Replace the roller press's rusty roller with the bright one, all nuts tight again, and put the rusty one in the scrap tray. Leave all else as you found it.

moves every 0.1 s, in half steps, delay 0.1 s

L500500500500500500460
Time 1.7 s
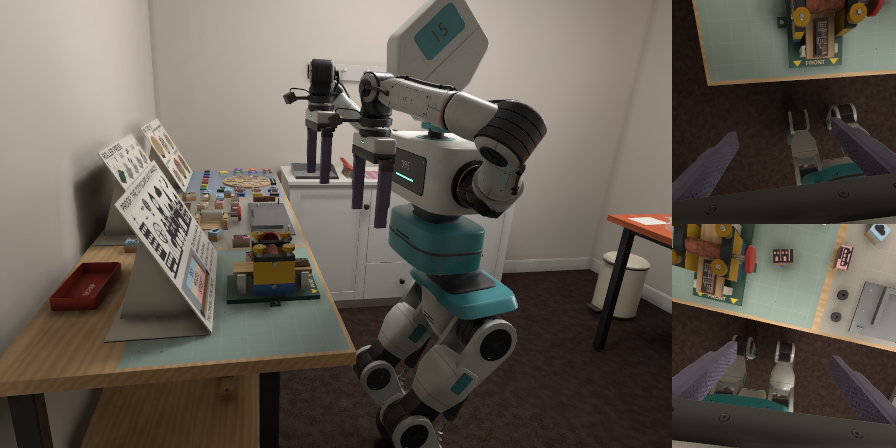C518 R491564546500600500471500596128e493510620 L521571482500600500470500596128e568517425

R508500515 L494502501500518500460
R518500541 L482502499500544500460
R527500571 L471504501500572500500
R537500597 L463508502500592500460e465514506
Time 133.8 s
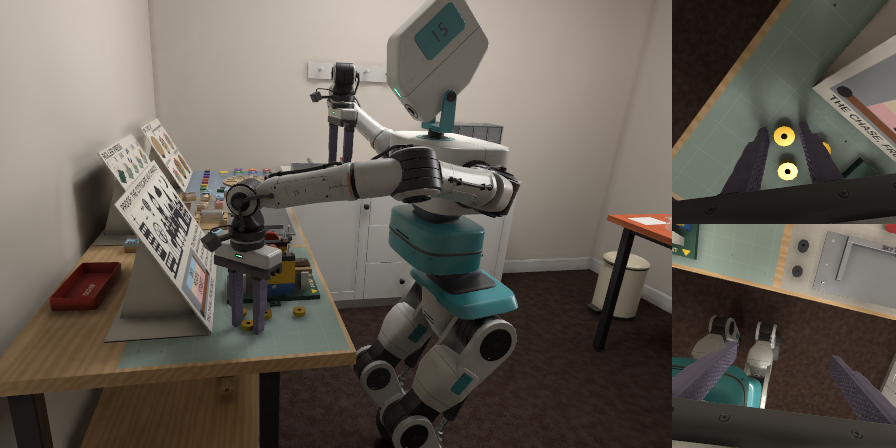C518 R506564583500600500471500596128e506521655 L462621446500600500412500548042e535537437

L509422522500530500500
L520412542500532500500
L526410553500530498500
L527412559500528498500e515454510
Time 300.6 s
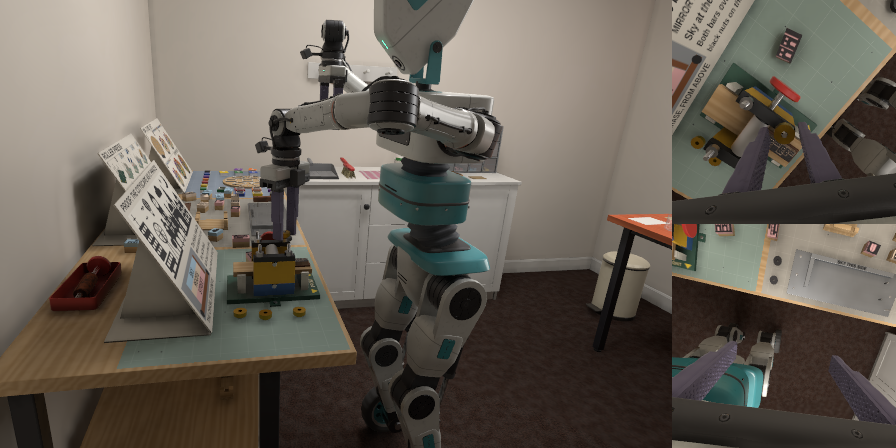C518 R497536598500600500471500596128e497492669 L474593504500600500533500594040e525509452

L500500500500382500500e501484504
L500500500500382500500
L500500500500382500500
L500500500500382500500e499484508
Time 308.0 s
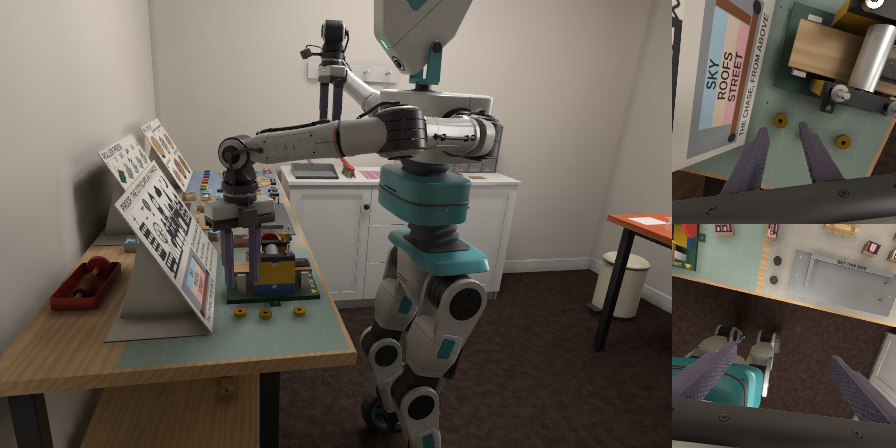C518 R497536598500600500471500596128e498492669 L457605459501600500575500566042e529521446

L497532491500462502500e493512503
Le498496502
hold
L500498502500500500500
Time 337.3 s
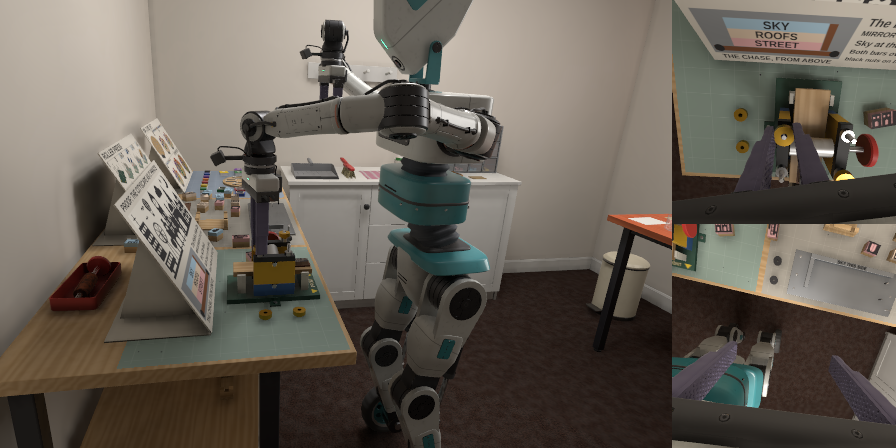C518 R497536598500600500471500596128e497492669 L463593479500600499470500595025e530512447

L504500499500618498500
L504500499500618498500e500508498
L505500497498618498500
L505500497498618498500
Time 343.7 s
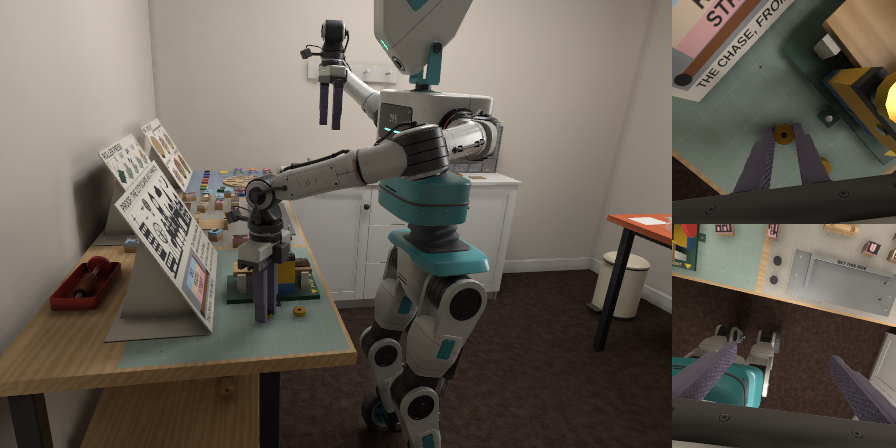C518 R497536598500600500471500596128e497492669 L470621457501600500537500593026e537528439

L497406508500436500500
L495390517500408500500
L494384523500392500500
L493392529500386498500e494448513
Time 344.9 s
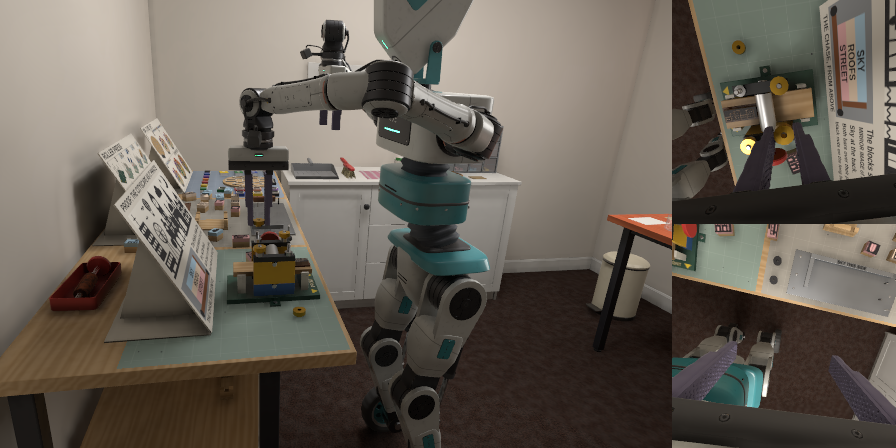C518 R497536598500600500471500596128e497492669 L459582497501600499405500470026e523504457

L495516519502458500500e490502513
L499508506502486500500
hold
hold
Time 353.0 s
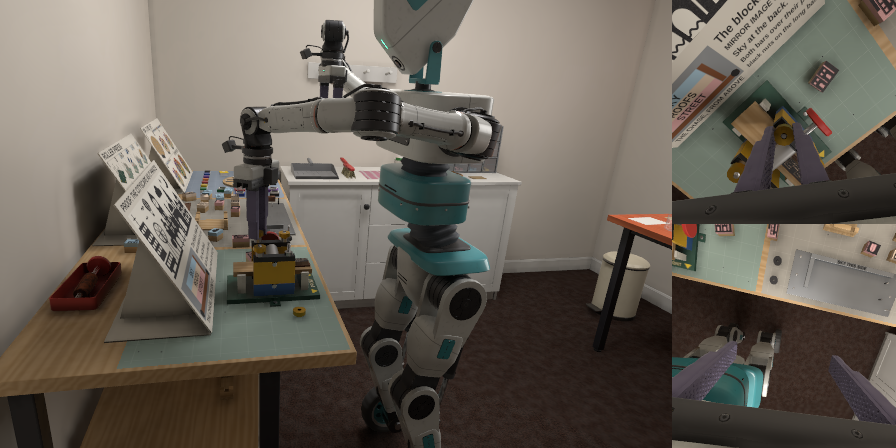C518 R497536598500600500471500596128e497492669 L458592501500600500556500583025e519516458

L502500498500620500500
L502500498500620500500
L502500498498620498500e498506502
L502500498500620500500
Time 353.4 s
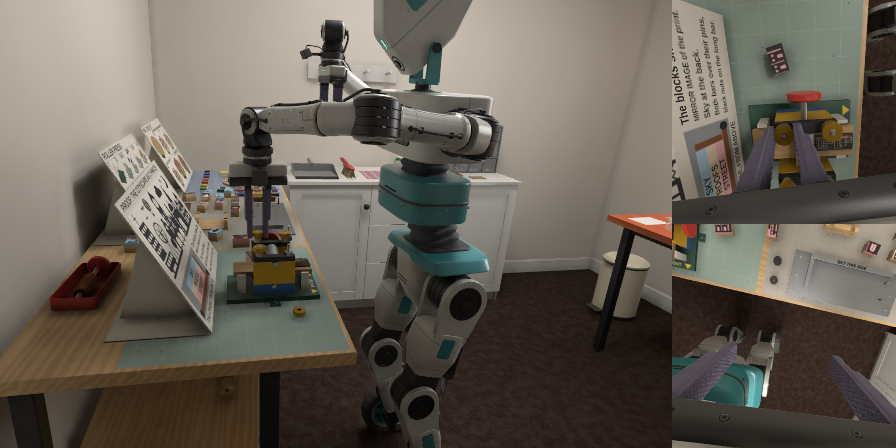C518 R497536598500600500471500596128e498492669 L458592501500600500598500519025e519517457

L502500498500620500500
L502500498498620498500e500506500
L502500498500620500500
L502500498500620500500
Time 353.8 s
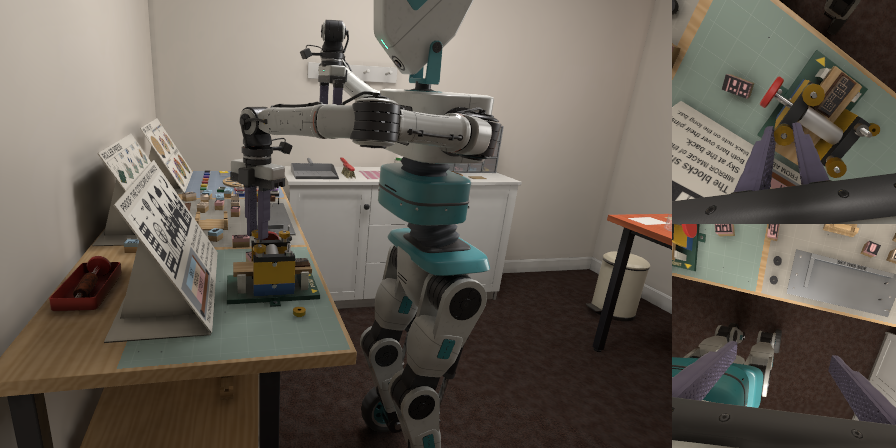C518 R497536598500600500471500596128e497492669 L458592501500600500568500427025e519519457

L502500498498620498500e500500502
L502500498500620500500
L502500498500610500515
L502500498498570500500
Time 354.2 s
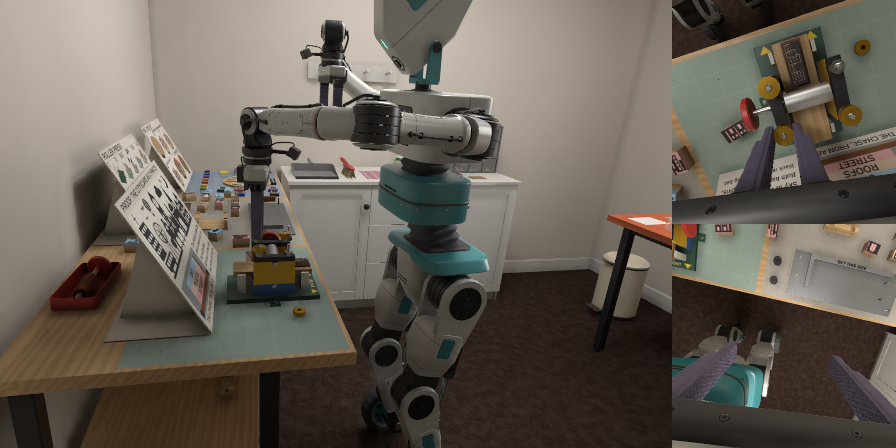C518 R497536598500600500471500596128e497492669 L458592501500600500497500400025e519519457

hold
hold
L500500500500492498500
L500500500500450498500e500494502
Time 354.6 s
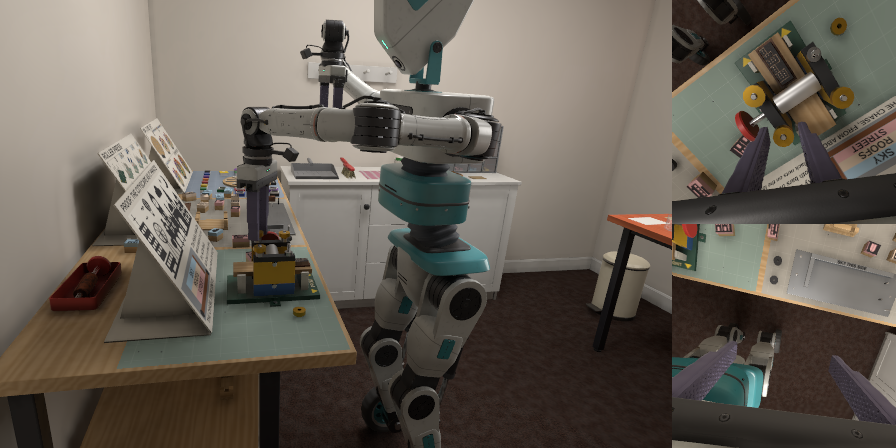C518 R497536598500600500471500596128e497492669 L458592501500600499477499403040e519520457

L500500500500406500500
L500498500500386502500
L500500500500382502500e502494498
L500500500500382500500
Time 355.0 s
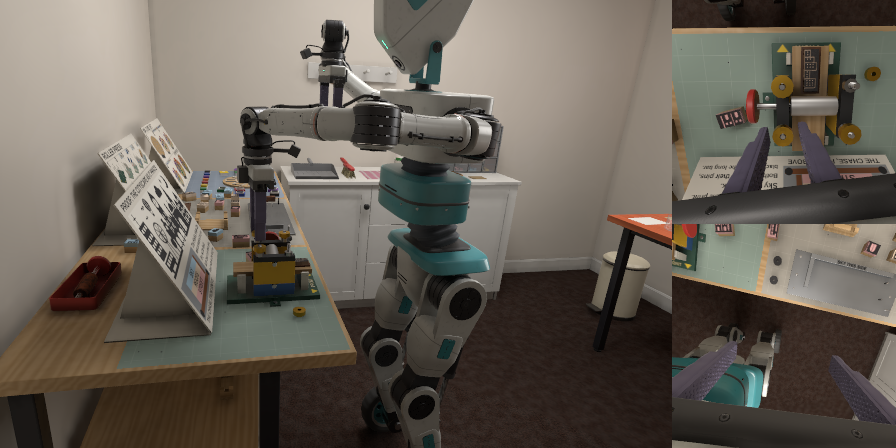C518 R497536598500600500471500596128e497492669 L458592501500600500555500416040e519519457

L500500500500382500500e500490502
L500500500500382500500
L500500500500382500500e500490502
L500500500500382500500
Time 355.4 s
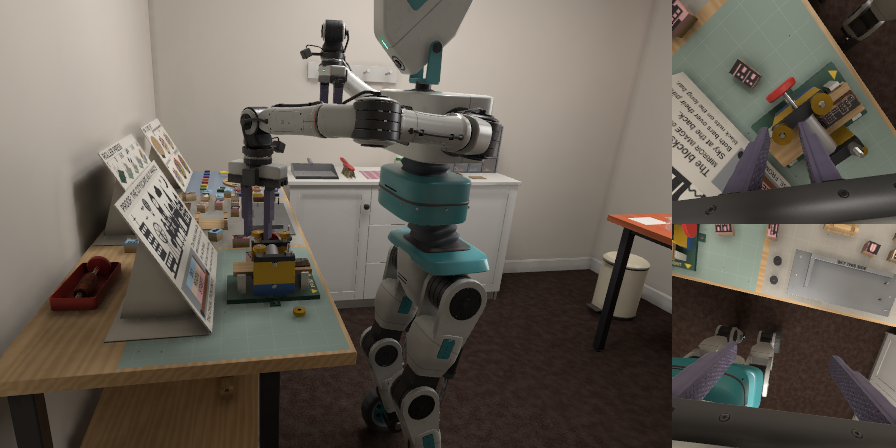C518 R497536598500600500471500596128e497492669 L458592501500600500600500490040e519517457

L500498500498382500500
L500500500500380500500e500492502
L500500500500380500500
L500500500500382500500e499488504
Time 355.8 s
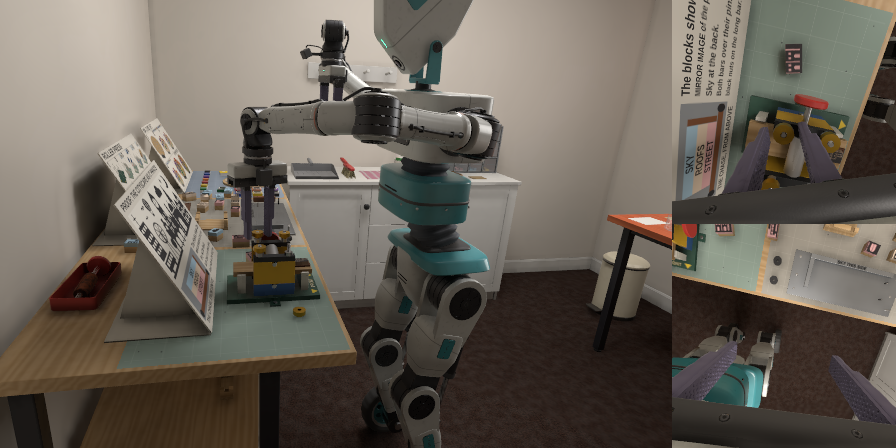C518 R497536598500600500471500596128e497492669 L458592501500600500569500572040e519516457

L500500500500382500500
L500500500500382500500
L500500500500382500500e499488504
L500500500500382500500
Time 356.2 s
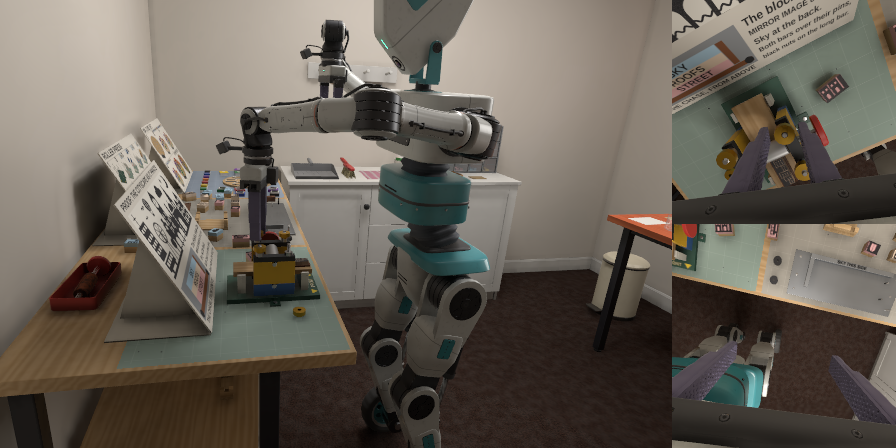C518 R497536598500600500471500596128e497492669 L458592501500600500487500599040e519514458

L500498500500382500500
L500500500500382500500e499490504
L500500500500382500500
L500500500500382500500e501484504
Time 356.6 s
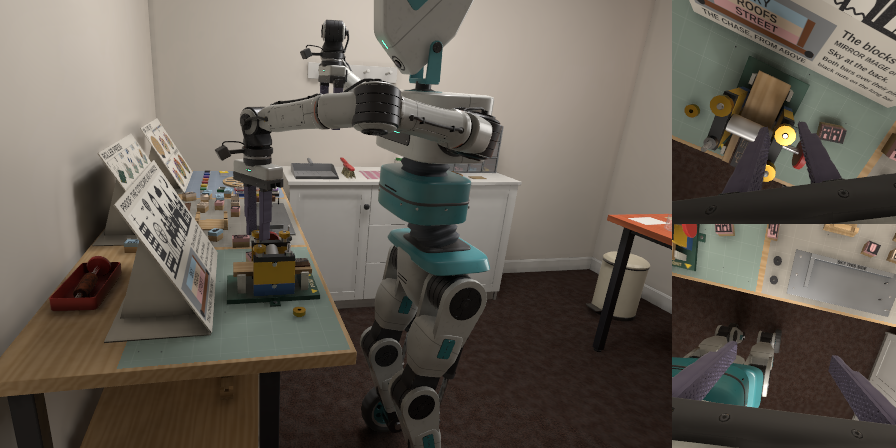C518 R497536598500600500471500596128e497492669 L458592501500600500414501552040e519512459

L500500500500382500500
L500498500500382502500
L500500500500388500460e501486504
L500502500500426500500
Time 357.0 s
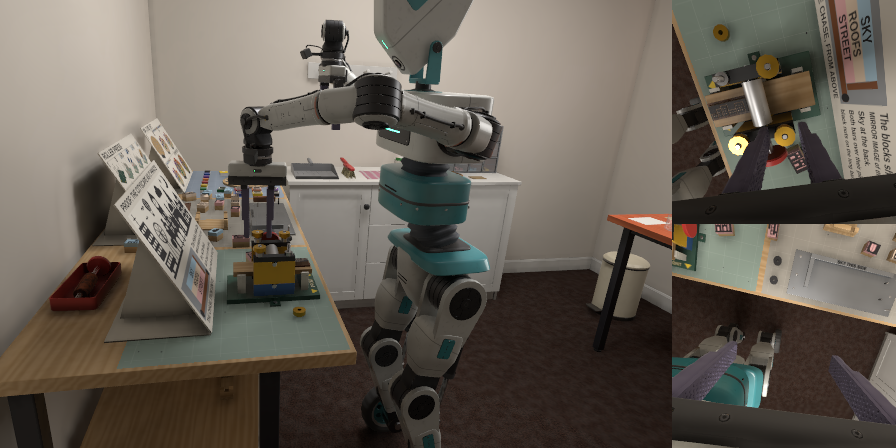C518 R497536598500600500471500596128e497492669 L458592501500600500406500467040e519508460

L500500500500470500500
L500500500500492500500
hold
hold
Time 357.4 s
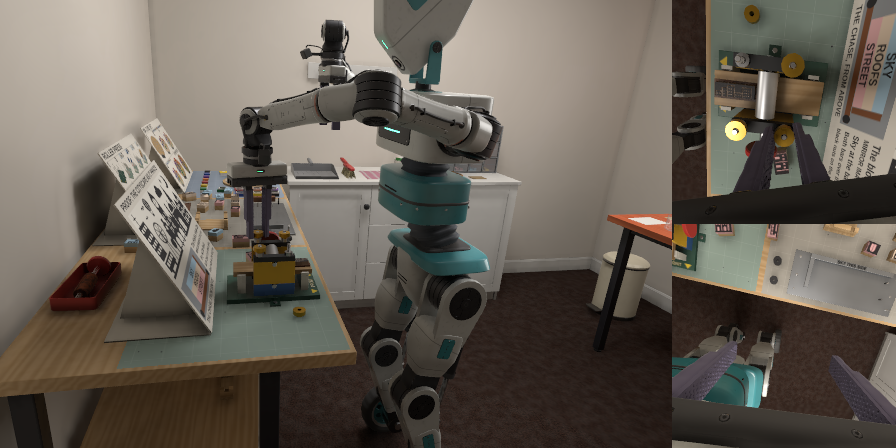C518 R497536598500600500471500596128e497492669 L458592501500600500411500454026e519508460

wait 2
L500500500500550500500
L500500500500600500500
L502500500500618500500e501512494
L502500500500618500500
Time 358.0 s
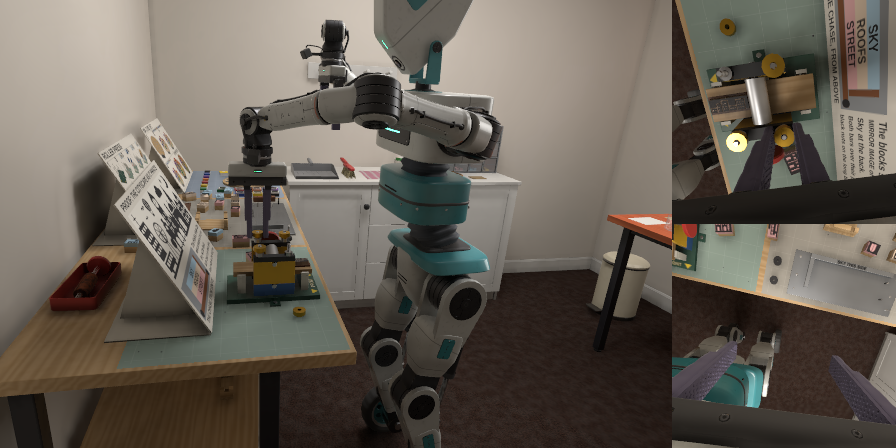C518 R497536598500600500471500596128e497492669 L458592501500600500401500489026e519510459

L502500500500618498500e501512496
L504500501500618498500
L502500498500618500500e501508496
L504500499500620498500
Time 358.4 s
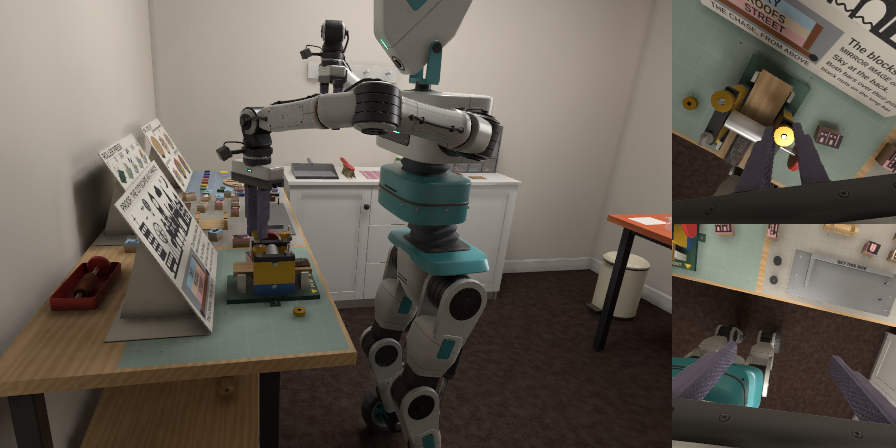C518 R497536598500600500471500596128e498492669 L458592501500600500438500578025e519513458

L504500499500620498500
L504500499500618498500e500508498
L504500499500618498500
L505500497500618498500e500506498
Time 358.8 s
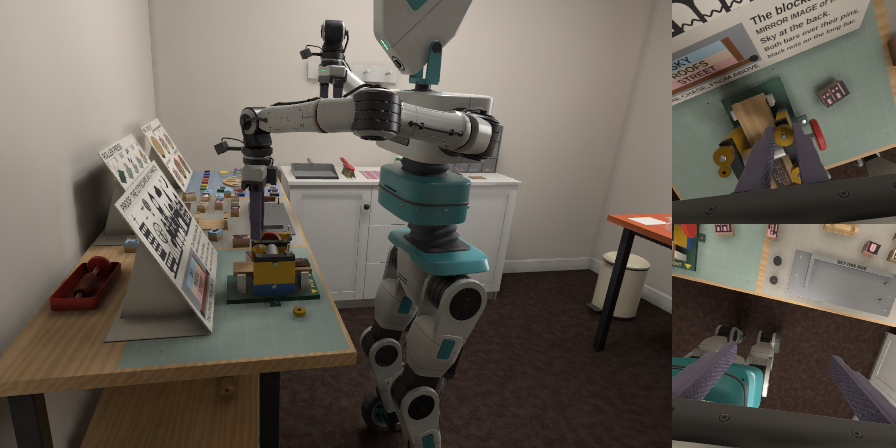C518 R497536598500600500471500596128e497492669 L458592501500600500523500597025e519515458

L505500497500618498500
L505500497500618498500
L503500496500618500500e500504498
L503500496498618500500
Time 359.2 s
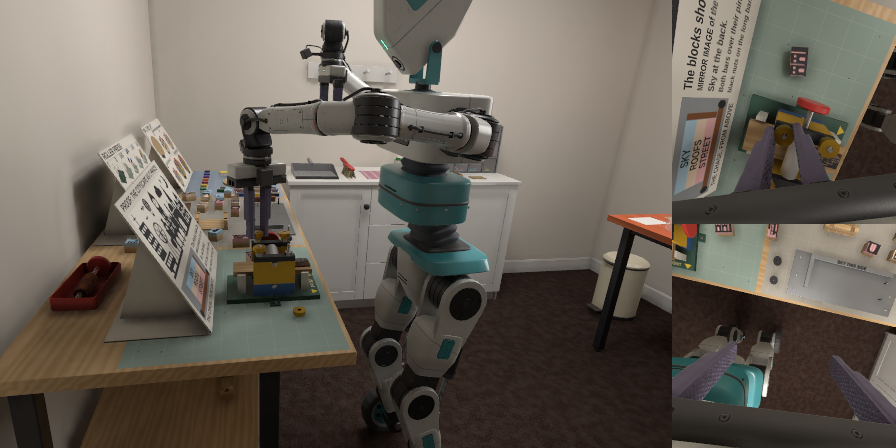C518 R497536598500600500471500596128e498492669 L458592501500600500590500543025e519517457

L503500496498618500500
L503500496500618500500e500504498
L503500496500618500500
L503500496498618500500
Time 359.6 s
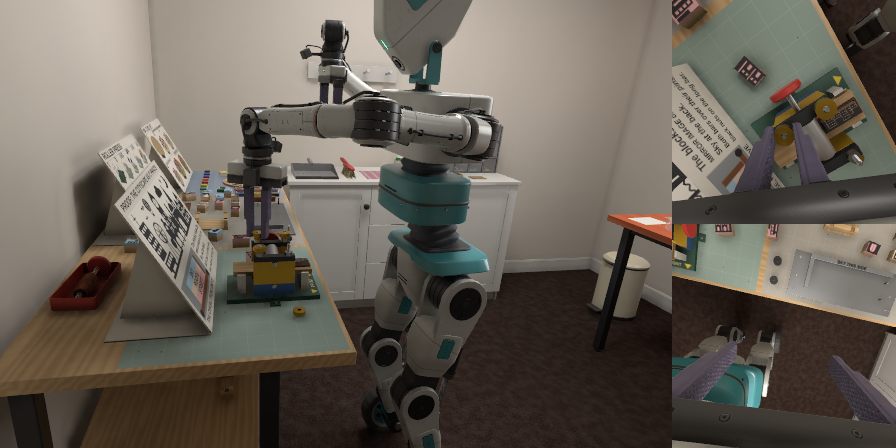C518 R497536598500600500471500596128e497492669 L458592501500600500590500456025e519518457

L501500496498620500500
L501500496500620500500e500504498
L501500496500618500500
L501500496500610500515
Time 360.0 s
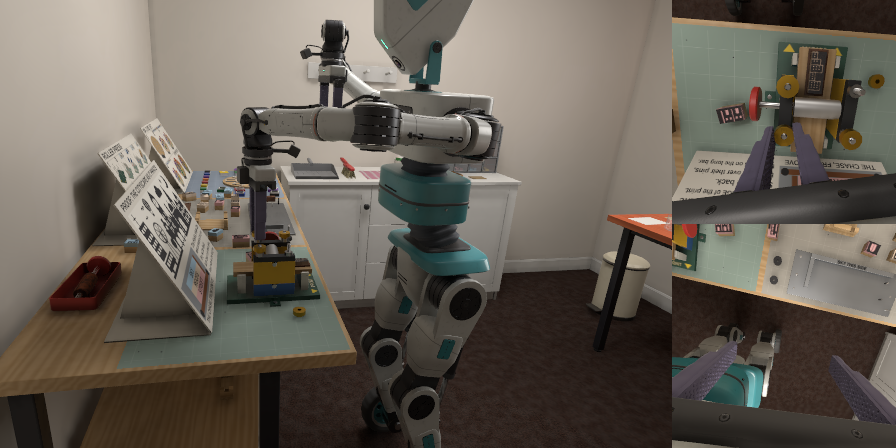C518 R497536598500600500471500596128e497492669 L458592501500600500532500405025e519520457

L500500498500568500500
L500500498500524500500
hold
hold
